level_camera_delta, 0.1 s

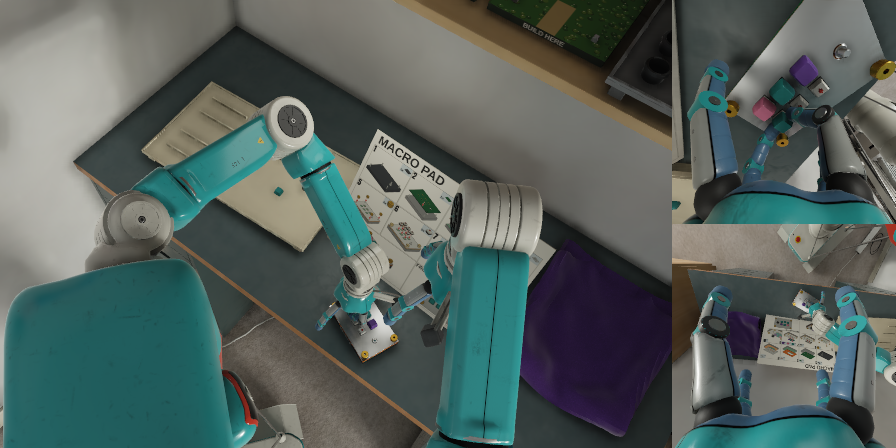R 163 686 268, 0 100 0, -26 0 97, 126, tips 0 -73 123, 72 0 123, 0 72 123, -72 0 123. L 78 1211 456, -7 100 -4, 50 0 -86, 13, tips 0 12 122, 75 0 122, 0 -15 122, -76 0 122. Base. Camera 1245, 3 88 48, 100 -4 0

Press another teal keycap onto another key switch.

R500500500 L499496501500500500501t500500500i500500500m500500500r500500500
